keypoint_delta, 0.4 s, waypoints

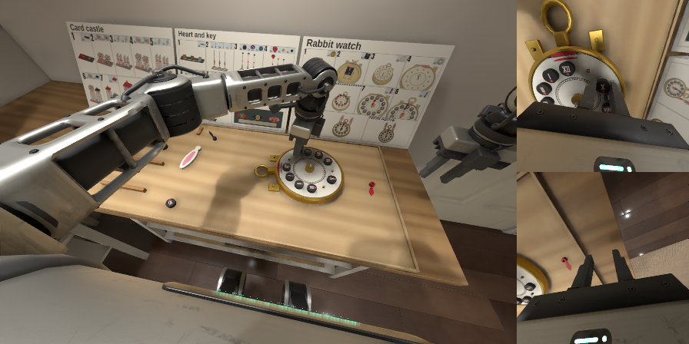R 444 349 252, 0 100 0, 93 0 -37, 35. L 122 378 370, 0 100 0, 43 0 90, 24. Base. Head 10 53. Camera 439, 0 80 60, 100 0 0

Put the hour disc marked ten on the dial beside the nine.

R500500500504500498496500502 L499511500490499479511499522 B500500500
